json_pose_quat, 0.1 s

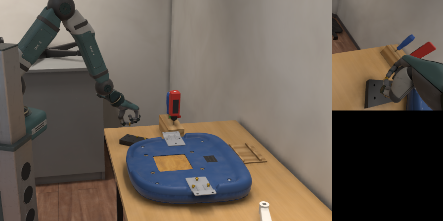R 406 -349 74, 4 -4 -100, 68 -73 6, 1, tips 18 34 106, 19 57 107, 6 44 70. Base. Camera -1284 -861 787, 92 19 -34, 21 -98 3
{"arm": {"position": [0.406, -0.349, 0.074], "rotation": [0.027, 0.930, 0.366, 0.010], "gripper": 0.001, "thumb": [0.018, 0.034, 0.106], "index": [0.019, 0.057, 0.107], "middle": [0.006, 0.044, 0.070]}, "base": [0.000, 0.000, 0.000]}

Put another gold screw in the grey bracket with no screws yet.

{"arm": {"position": [0.397, -0.378, 0.108], "rotation": [0.031, 0.939, 0.342, 0.011], "index": [0.018, 0.055, 0.107]}}
